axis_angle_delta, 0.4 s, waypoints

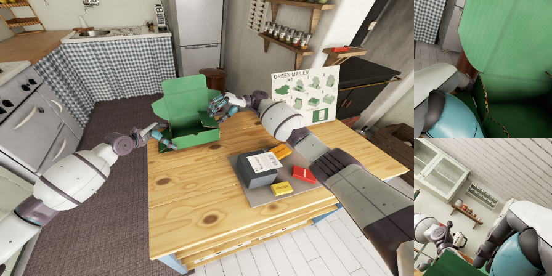R 794 -176 134, -4 85 -53, -2 53 85, 47, tips 23 -3 153, 29 63 154, 6 66 154. L 793 25 26, -5 -83 -56, -100 5 2, 119, tips 42 32 144, 28 -141 148, 9 -132 151. Base. Head -13 45. Camera 221 -18 572, 69 -16 -71, -22 -97 0

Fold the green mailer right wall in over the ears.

right position: 0.1 0.5 -0.5; rotation: -1.00 0.01 -0.03 2.8; gripper: 0.0; thumb: 0.0 4.9 -0.5; index: -0.1 -2.0 -0.9; middle: 0.1 -1.6 -0.5
left position: -0.2 -0.2 -0.5; rotation: 0.35 0.88 -0.32 1.6; thumb: 0.1 -1.1 0.5; index: 0.1 0.3 0.1; middle: -0.3 1.1 0.2
base: 0.0 0.0 0.0
